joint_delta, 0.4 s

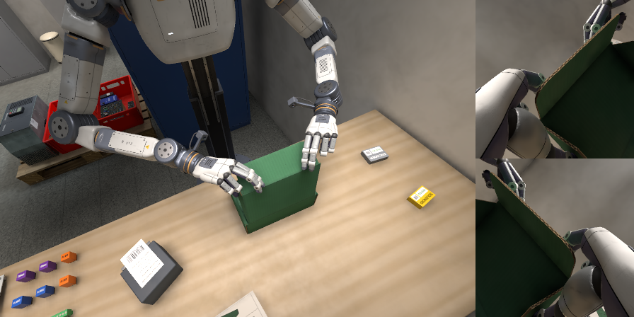R joints 33 35 -65 103 -22 -12 60, 545 23 219, 54 48 -70, 39 59 71, 83, tips 13 -2 124, 24 96 125, 6 96 125, -10 40 66, -21 39 60. L joints -7 46 -15 110 104 -12 -71, 523 213 219, 63 -35 -70, -51 48 -71, 82, tips 14 2 124, 24 -95 126, 6 -95 125, -10 -40 66, -22 -39 59. Torso joints 870. Base. Camera 824 -21 726, -60 8 -79, 26 96 -11

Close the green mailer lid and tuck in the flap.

R432483557466451650479499t502501500i500500499r500500500l500500500 L456373609459611300284499t501499501i500500500m500500500r500500500l501501500 B500500500
